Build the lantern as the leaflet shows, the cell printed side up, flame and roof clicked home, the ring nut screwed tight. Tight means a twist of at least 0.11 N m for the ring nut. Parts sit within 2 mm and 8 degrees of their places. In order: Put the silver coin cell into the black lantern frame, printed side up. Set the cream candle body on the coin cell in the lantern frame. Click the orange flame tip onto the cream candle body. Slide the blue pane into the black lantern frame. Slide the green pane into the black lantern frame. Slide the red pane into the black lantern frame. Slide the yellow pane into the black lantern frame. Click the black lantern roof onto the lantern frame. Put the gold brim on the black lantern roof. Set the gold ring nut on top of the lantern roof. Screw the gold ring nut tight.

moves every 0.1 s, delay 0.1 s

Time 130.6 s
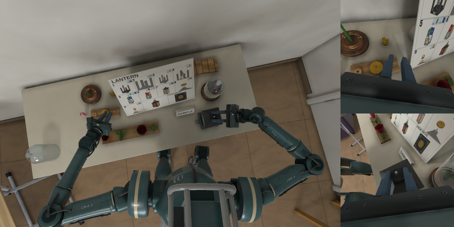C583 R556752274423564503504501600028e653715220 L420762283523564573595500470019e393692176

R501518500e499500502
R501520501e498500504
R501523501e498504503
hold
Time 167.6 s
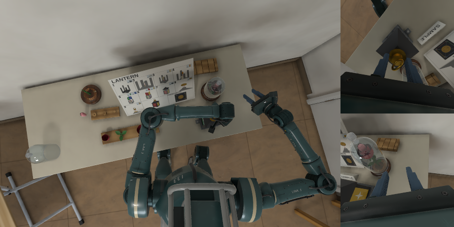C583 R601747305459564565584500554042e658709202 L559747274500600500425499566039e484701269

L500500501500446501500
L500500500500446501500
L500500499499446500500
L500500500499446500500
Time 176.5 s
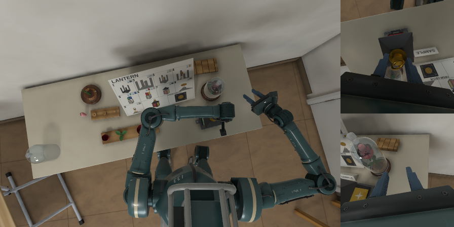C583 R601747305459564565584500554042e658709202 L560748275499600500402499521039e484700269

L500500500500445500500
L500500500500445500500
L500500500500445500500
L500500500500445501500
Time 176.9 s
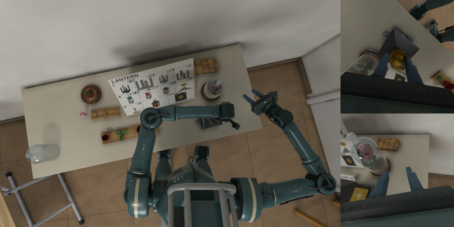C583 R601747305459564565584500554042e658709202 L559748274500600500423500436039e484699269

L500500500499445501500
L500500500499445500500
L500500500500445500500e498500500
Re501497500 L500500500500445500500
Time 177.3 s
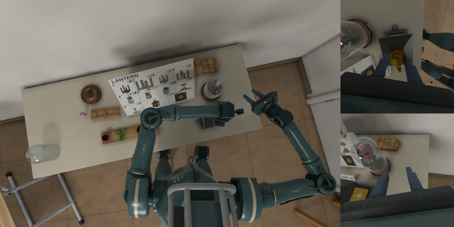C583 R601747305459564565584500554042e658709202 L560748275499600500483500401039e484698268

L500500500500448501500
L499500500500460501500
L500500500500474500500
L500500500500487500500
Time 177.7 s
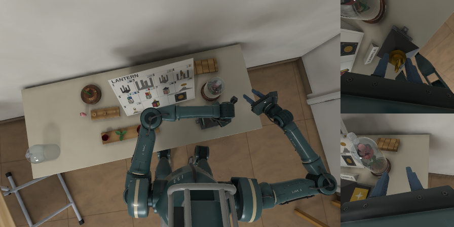C583 R601747305459564565584500554042e658709202 L559748274499600500556501417039e484697268

L500500500500496500500
hold
L500500500500501500494
hold
hold
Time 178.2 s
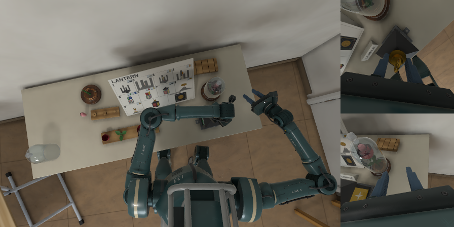C583 R601747305459564565584500554042e658709202 L559748274499600500562501421038e484697268

L501500500500500500494
hold
L500500500500500500494
hold
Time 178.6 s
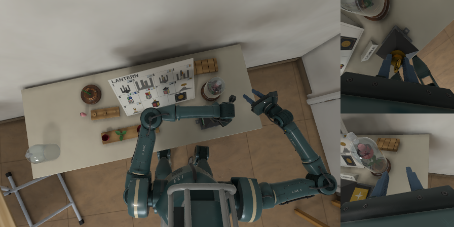C583 R601747305459564565584500554042e658709202 L560748274499600500562501421027e484697268

hold
L500500500500501500500
L500500500500508500494
L500500500500517500500
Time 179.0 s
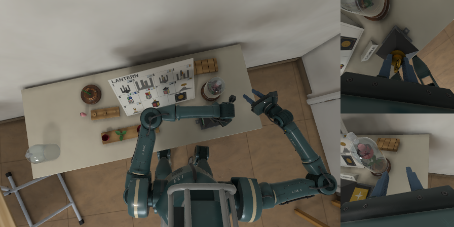C583 R601747305459564565584500554042e658709202 L560748274499600500561501421025e484697268

L500500500500533499500
L500500500500547499500
L500500500500553500500
L500500500500555500500
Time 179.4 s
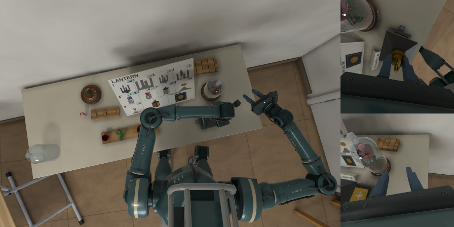C583 R601747305459564565584500554042e658709202 L560748274499600500521500402025e484698269

L499500500501555499500
L499500500501555499500
L500500501500555500500
L500500501500555500500
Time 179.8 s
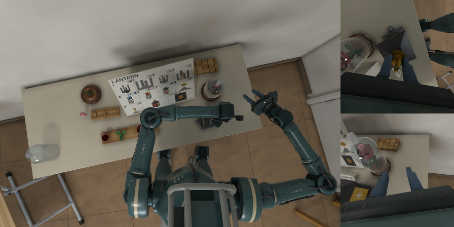C583 R601747305459564565584500554042e658709202 L559748274500600500453500412025e484699269

L500500500501555499500
L500500500501555499500
L501500501500555499500
L501500501500555499500
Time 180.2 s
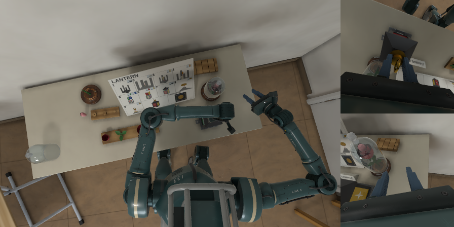C583 R601747305459564565584500554042e658709202 L559748274499600500401499483025e484700269

L500500500501555499500
L500501500501555499500
L501500500500555499500
L501500500500553500500
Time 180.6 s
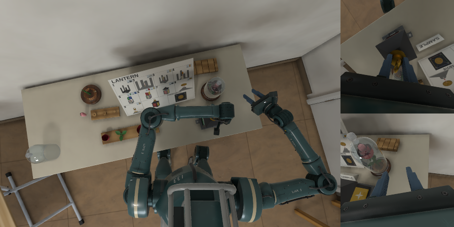C583 R601747305459564565584500554042e658709202 L559748274499600500420499560025e484701269

L501500500500541500500
L500500500500526499500
L500500500500512499500
hold
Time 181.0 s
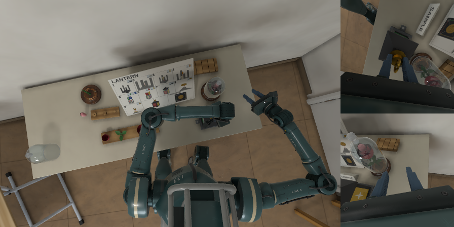C583 R601747305459564565584500554042e658709202 L559748274499600500467500594025e484701269

hold
L500500500500500500514
hold
hold
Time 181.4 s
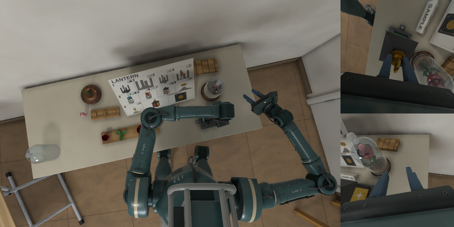C583 R601747305459564565584500554042e658709202 L559748274499600500470499596025e484701269

hold
L500500500500499500500
L500500500500492500500
L500500500500483500500
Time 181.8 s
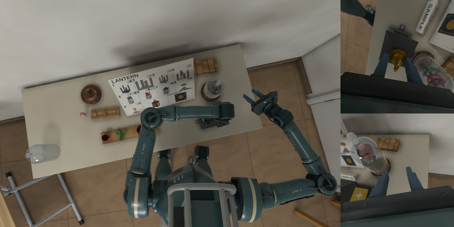C583 R601747305459564565584500554042e658709202 L559748274499600500470499595039e484701269

L500500500500467500500
L500500500499454500500
L500500500499448500500
L500500500500446501500
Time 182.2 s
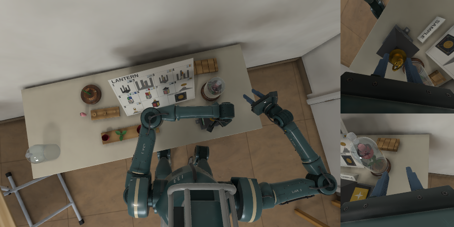C583 R601747305459564565584500554042e658709202 L559748274499600500439499579039e484701269

L500500500500446501500
L500500500500446500500
L500500500500446500500
L500500500499446500500
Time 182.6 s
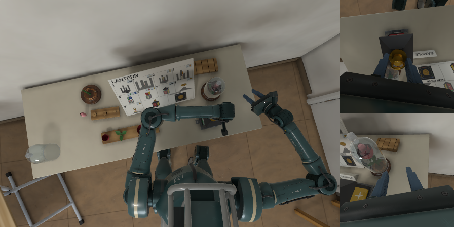C583 R601747305459564565584500554042e658709202 L559748274499600500400499503039e484700269

L500500500499446500500e499501500
L500500500500446500500
L500500500500446500500
L500500500500446500500
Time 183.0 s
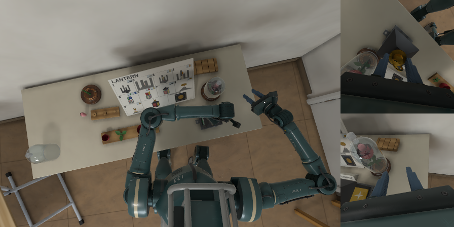C583 R601747305459564564584500554042e658709202 L559748274499600500428499431039e484700269

L500500500500446501500
L500500500500447501500
L500500500500446500500
L500500500500446500500
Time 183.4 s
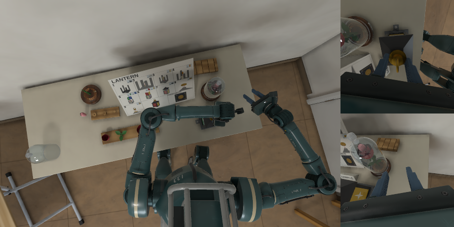C583 R601747305459564565584500554042e658709202 L560748274499600500498500400039e484698268

L500500500499446500500e499500500
L500500500499446500500
L500500500500446500500
L500500500500446501500
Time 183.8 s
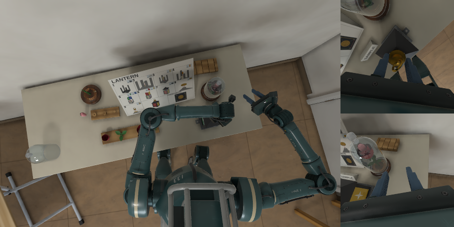C583 R601747305459564564584500554042e658709202 L559748274499600500570500428039e484698268

L500500500500446501500
L500500500500446501500
L500500500500446500500
L500500500500446500500e499499500
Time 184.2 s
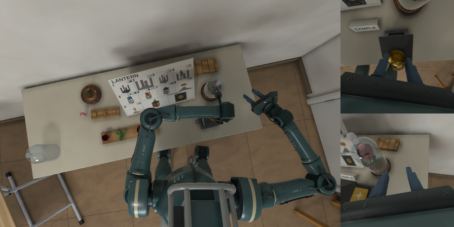C583 R601747305459564565584500554042e658709202 L559748275499600500600501499039e484696268

L500500500499446500500
L500500500499446500500
L500500500500446500500
L500500500500449501500
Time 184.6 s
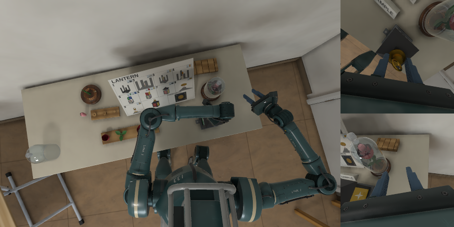C583 R601747305459564565584500554042e658709202 L560748274499600500577500563039e484695268

L500500500499461501500
L500500500500474500500
L500500500500487500500
hold
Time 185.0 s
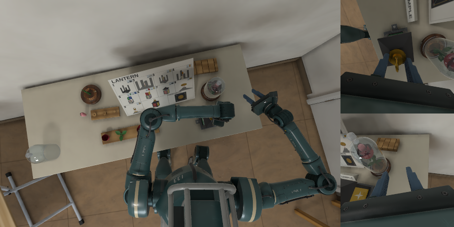C583 R601747305459564565584500554042e658709202 L559748275499600500520500598039e484693268

hold
L500500499500501500461
hold
hold
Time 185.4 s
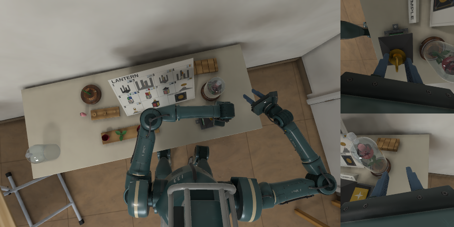C583 R601747305459564565584500554042e658709202 L559748275499600500516500599039e484693268

hold
L500500500500501500500
L500500500500508500500
L500500500500517500500
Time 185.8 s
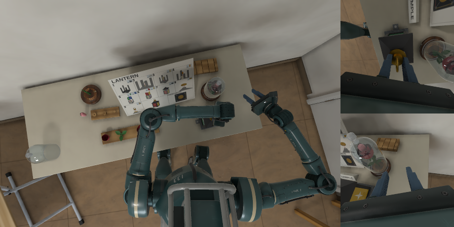C583 R601747305459564565584500554042e658709202 L559748274499600500517500599025e484693268

L500500500500532500500
L500500500500545499500
L500500500500551499500
L500500501501553499500
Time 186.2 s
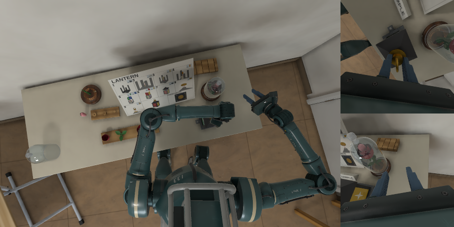C583 R601747305459564565584500554042e658709202 L559748274499600500557501582025e484694268

L500500501501553499500
L500500501501553499500
L501501500501552499500
L501501500501553499500
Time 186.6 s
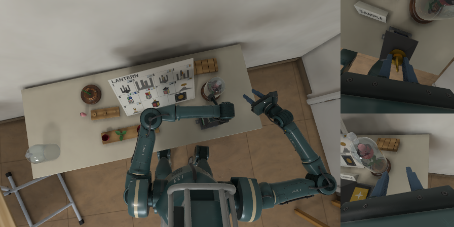C583 R601747305459564565584500554042e658709202 L559748274499600500598501519025e484696268

L501500500500553499500
L500500501500553499500
L501500500500553499500
L501500500500553499500
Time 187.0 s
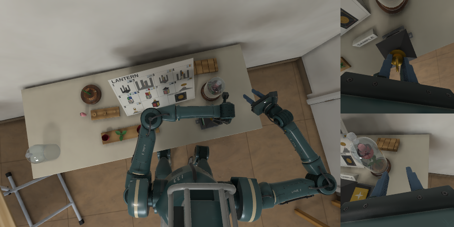C583 R601747305459564565584500554042e658709202 L559748274498600500583502445025e484697268

L501500500500552499500
L500500500499552499500
L500500500499553499500
L500500500499553499500
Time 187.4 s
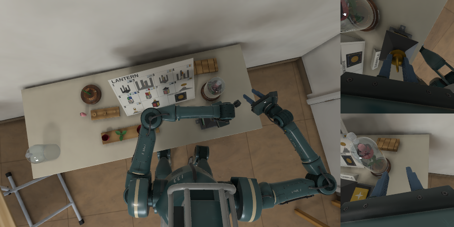C583 R601747305459564565584500554042e658709202 L559748275499600501521501402025e484698268

L500500499500553499500
L500500499500553499500
L500500500500553500500
L501500501500552500500
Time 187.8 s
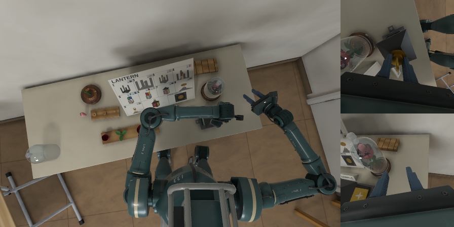C583 R601747305459564565584500554042e658709202 L559748274499600501446500416025e484700269

L501500500500552500500
L500500500500551500500
L500500500500540499500
L500500500500526499500
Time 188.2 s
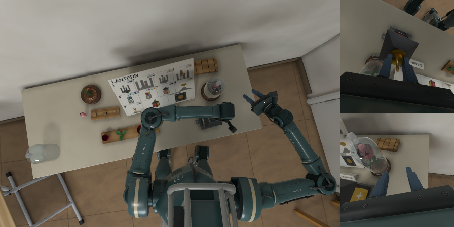C583 R601747305459564565584500554042e658709202 L559748274499600500403499475025e484700269

L500500500500513500500
L500500500500505500500
hold
hold
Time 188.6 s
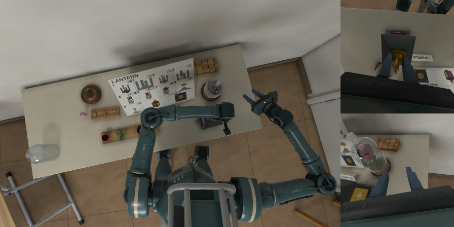C583 R601747305459564565584500554042e658709202 L559748274499600500400499498025e484701269

L500500500500501500521
hold
hold
hold
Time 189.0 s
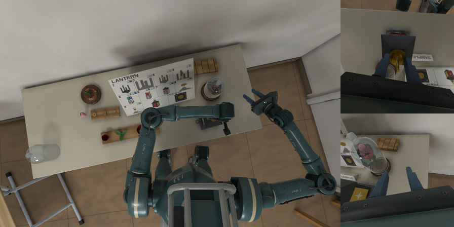C583 R601747305459564565584500554042e658709202 L559748274499600500400499499041e484701269

hold
hold
L500497500
L500490500
L500482500
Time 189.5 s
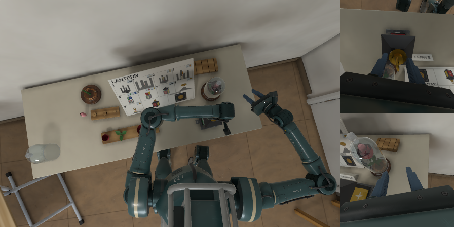C583 R601747305459564565584500554042e658709202 L559747274499600500400499499046e484701269

L500474500
L496471497500500500534
L489473491
L481478485e480484501
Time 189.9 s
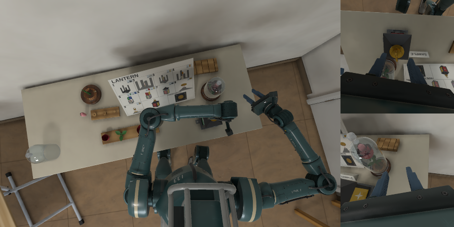C583 R601747305459564565584500554042e658709202 L558736273499600500400499499056e484695268

L472482478e471478500
L466485473
L464487470
L467488473
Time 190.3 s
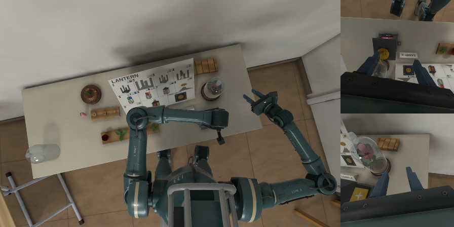C583 R601747305459564564584500554042e658709202 L546729264500600501400500499080e473688268

L471489477
L478491483e480487495
L486495489e486486495
L493498494e492489496
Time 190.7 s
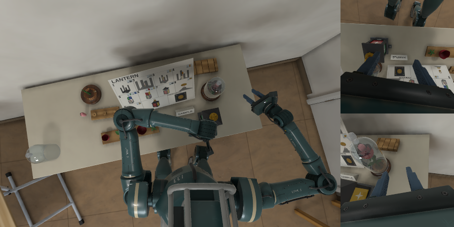C583 R601747305459564565584500554042e658709202 L535725256500600501400500499080e462685267

L497499497
hold
L500500500
hold
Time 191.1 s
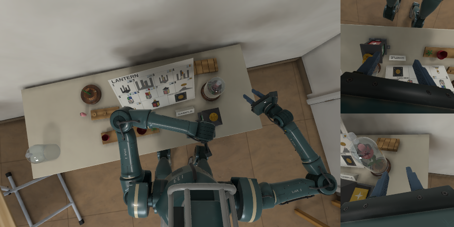C583 R601747305459564565584500554042e658709202 L534724254499600500400499499080e459682266

hold
hold
hold
hold
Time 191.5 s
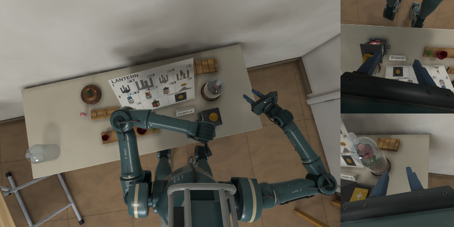C583 R601747305459564565584500554042e658709202 L534724254499600500400499499080e460682266

hold
hold
hold
hold
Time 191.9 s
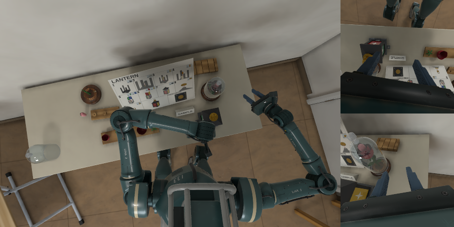C583 R601747305459564565584500554042e658709202 L534724255499600500400499499080e460682266

done
